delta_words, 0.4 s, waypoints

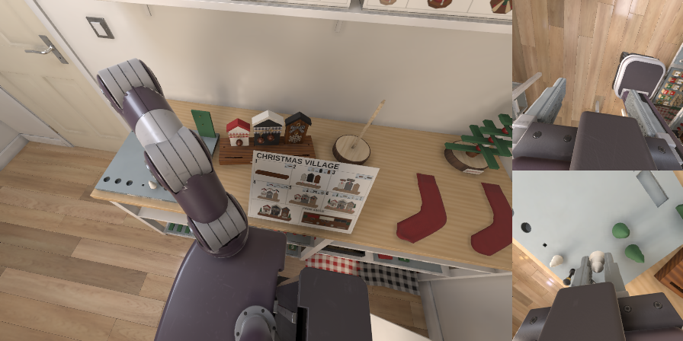R -380 664 508, -15 98 13, 67 0 74, 22. L -432 625 -452, 0 100 0, 17 0 98, 94. Base. Head -80 59. Camera 833, 0 86 52, 100 0 0

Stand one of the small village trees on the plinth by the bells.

R right 148 up 14 away 31 ccw 7 tipright 1 close 4 L right 0 tipaway 0 B500500500
